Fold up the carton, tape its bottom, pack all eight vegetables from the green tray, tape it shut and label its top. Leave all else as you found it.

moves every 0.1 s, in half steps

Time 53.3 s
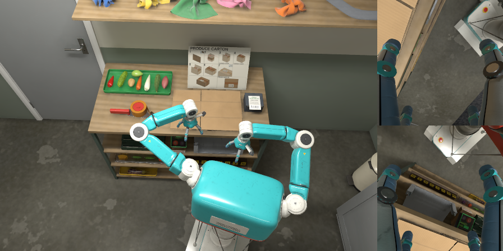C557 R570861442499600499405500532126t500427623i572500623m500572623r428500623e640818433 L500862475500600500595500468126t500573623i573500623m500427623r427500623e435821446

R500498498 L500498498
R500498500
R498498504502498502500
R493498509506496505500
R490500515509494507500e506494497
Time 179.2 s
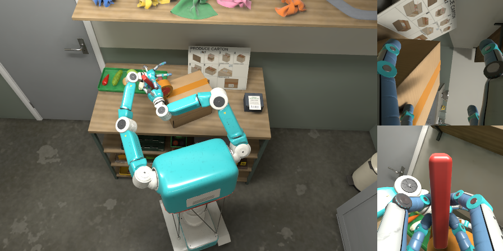C557 R445808518459497591585535539027t500480623i520500623m500521622r479500622e536791479 L464835558591524535490433574126t500573623i573500623m500429625r428500623e410846471

Ri462504471m498459463r541503462 Lm500473480
Ri462504471m498459463r541503462 Lm500473480
R494496497500500500500i462504471m498459463r541503462 Lm500475481
R477492491498500502500i462504471m498459463r541503462 Lm500477482
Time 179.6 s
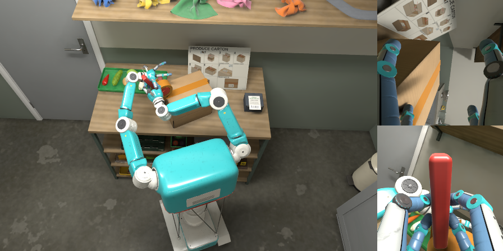C557 R444808518459497591585536539027t500480623i520500623m500521622r479500622e535792479 L464835558591524535490433574126t500573623i573500623m500428625r428500623e410846471

R463486486498500504500i462504470m498459463r541503462 Lm500479483
R473466491495500511500i462504470m498459463r541503462 Lm500480484
R492454499492500517500i462504470m498459463r541503462 Lm500482485
R504466502495500511500i462504470m498459463r541503462 Lm500483486
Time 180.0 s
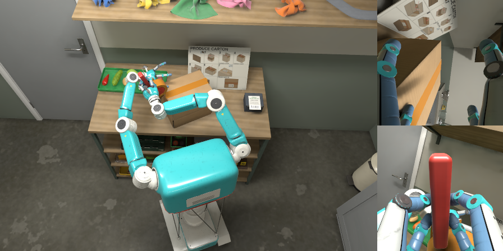C557 R440802517460498592582544537027t500480623i520500622m500521622r479500622e531793477 L464836558591525534490433574126t500573623i573500623m500431623r428500623e410846471

R502486500i462504470m498459463r541503462 Lm500481488
Ri462504470m498459463r541503462 Lm500480490
Ri462504470m498459463r541503462 Lm500480491
Ri462504470m498459463r541503462 Lm500479492
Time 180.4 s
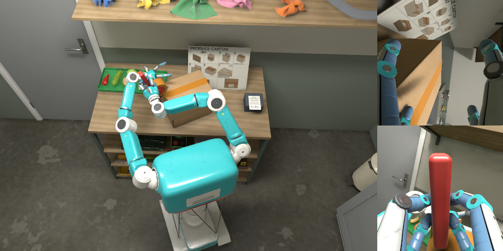C557 R440801517460498592581546537027t500480623i520500622m500521622r479500622e532792477 L464836558590525534490433574126t500573623i573500623m500431620r428500623e410846471

R519484476494502499500t499527483i462504470m498459463r541503462 L493502495m500478492
R545464439482508498500t499527483i462504470m498459463r541503462 L487488488
R575452424476514497500t499527483i462504470m498459463r541503462 L486474482m500478491
R590456434472516497500t499527483i462504470m498459463r541503462 L486466478
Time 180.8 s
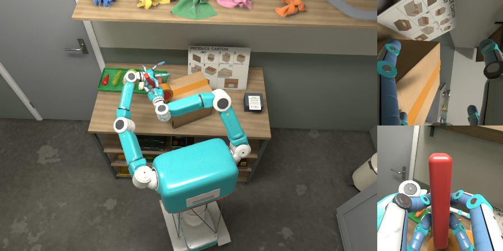C557 R451795505466511594583550524027t500480623i520500622m500521622r479500622e538787473 L461832555590526535491432573126t500573623i573500623m500412615r428500623e408845470

R604466468470516497500i462504470m498459463r541503462e570466490 L492470485m500495497
R617478495470516497500i462504470m498459463r541503462e586474508 Lm500513508
R625484514472516497500i462504470m498459463r541503462e594484523 L500494496m500517510
R624490526472514497500i462504470m498459463r541503462e595496529 Lm500515508
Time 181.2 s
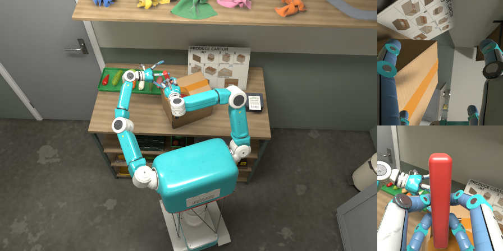C557 R477791505477531592585552504027t500480623i520500622m500521622r479500622e555782474 L461830554590526535492432573126t500573623i573500623m500421620r428500623e406843469

R623494532472512497500i462504470m498459463r541503462e597504529
R625494534472512497500i462504470m498459463r541503462e598510527
R625492534472514497500i462504470m498459463r541503462e594514523
R623494534472514497500i462504470m498459463r541503462e591520518
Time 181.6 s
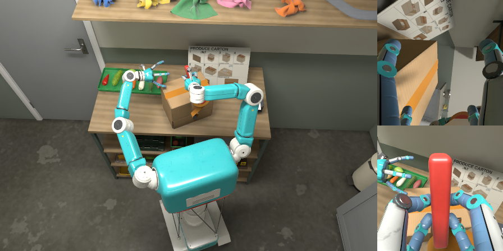C557 R504791512486550586586550485027t500480623i520500622m500521622r479500622e576783480 L461830554590526535492432573126t500573623i573500623m500427623r428500623e406843469

R621494534474512497500t499527483i462504471m498459464r541503463e587526516
R623494534474510497500t499527483i462504471m498459464r541503463e583530511
R623494534474510497500t499527483i462504471m498459464r541503463e578530507
R621494534474512497500i462504470m498459463r541503462e570532504
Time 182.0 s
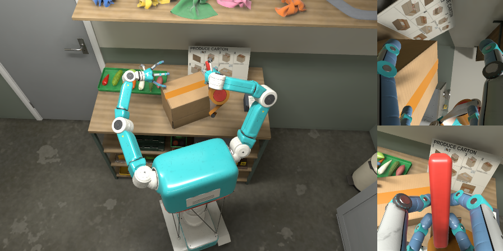C557 R527791519492563577585545472027t500480623i520500622m500521622r479500622e595790482 L461830554590526535492432573126t500573623i573500623m500427623r428500623e406843469

R619498536472512497500i462504470m498459463r541503462e562532501
R619502536472512497500t499527483i462504471m498459464r541503463e558534501
R611516537472512499500t499527483i462504471m498459464r541503463e552536502
R596536537472510499500t499527483i462504471m498459464r541503463e548538505
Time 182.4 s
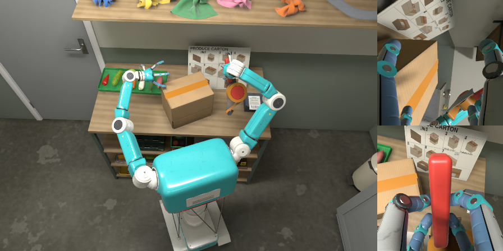C557 R555795528499579561581536455027t500480623i520500622m500521622r479500622e608797482 L461830554590526535492432573126t500573623i573500623m500427623r428500623e406843469

R570564538474510499500t499527483i462504471m498459464r541503462e541542509
R544590537474510499500t499527483i462504471m497459464r541503462e535542512
R524606535474510499500t499527483i462504471m497459464r541503462
R516612532476510499500t499527483i462504471m497459464r541503462
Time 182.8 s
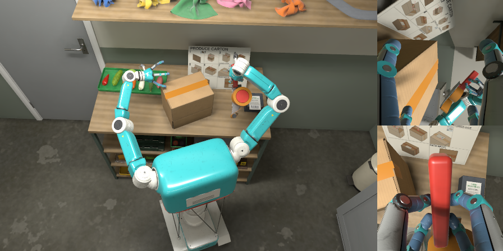C557 R564816535502589546578527443027t500480623i520500622m500521622r479500622e616807485 L461830554590526535492432573126t500573623i573500623m500427623r428500623e406843469

R516616532476510499500t499527483i462504471m497459464r541503462
R516616534476510499500t499527483i462504471m497459464r541503462
R516616534476508501500t499527483i462504471m497459464r541503462
R515616532478508501500t499527483i462504471m497459464r541503462e511528511
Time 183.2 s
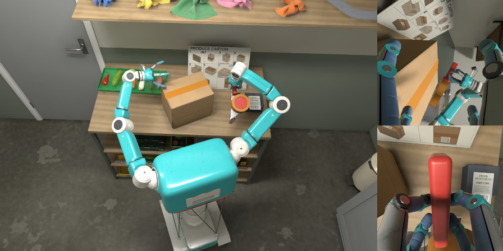C557 R567840542504595532574519435028t500480623i520500622m500521622r479500622e621816488 L461830554590526535492432573126t500573623i573500623m500427623r428500623e406843469

R516616532478508501500t499527483i462504471m497459464r541503463e507524513
R516614534478508501500t499527483i462504471m497459464r541503463e500526520
R516616534478508501500t499527483i462504471m497459464r541503463e495528526
R516618534478508500500t499527483i462504471m497459464r541503462e489526529
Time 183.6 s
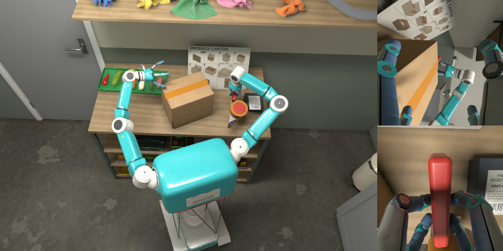C557 R571870550504599515569508428028t500480623i520500622m500521622r479500622e622822492 L461830554590526535492432573126t500573623i573500623m500427623r428500623e406843469

R516616534480508502500t499527483i462504471m497459464r541503462e484526532
R516614532480508502500t499527483i462504471m497459464r541503462
R511596523484506500500t499527483i462504471m497459464r541503462
R505568509t499527483i462504471m497459464r541503462
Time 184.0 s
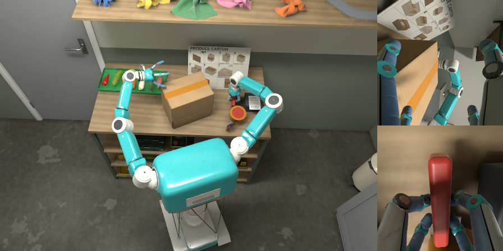C557 R574893555504600504565500424028t500480623i520500622m500521622r479500622e618828498 L461830554590526535492432573126t500573623i573500623m500427623r428500623e406843469

R502544498t499527483i462504471m497459464r541503463
R500532496t499527483i462504471m497459464r541503463 L500496496
R500528498t499527482i462504470m497459464r541503462
R500522500t499527482i462504470m497459464r541503463
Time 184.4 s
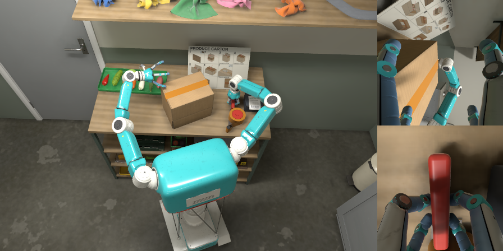C557 R574901555504600502565499424028t500480623i520500622m500521622r479500622e618831500 L460830554590526535492432573126t500573623i573500623m500427623r428500623e406843469

R500514498t499527482i462504470m497459464r541503463
Rt499527482i462504470m497459464r541503463
Rt499527482i462504470m497459464r541503463
Rt499527482i462504470m497459464r541503463
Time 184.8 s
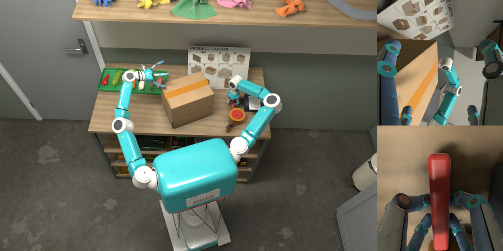C557 R574901555504600502565498424028t500480623i520500622m500521622r479500622e617831501 L460830554590526535492432573126t500573623i573500623m500427623r428500623e406843469

Rt499527482i462504470m497459464r541503463
Rt499527482i462504470m497459465r541503463
Rt499527482i462504470m497459465r541503463
Rt499527482i462504470m497459465r541503463 L502496500
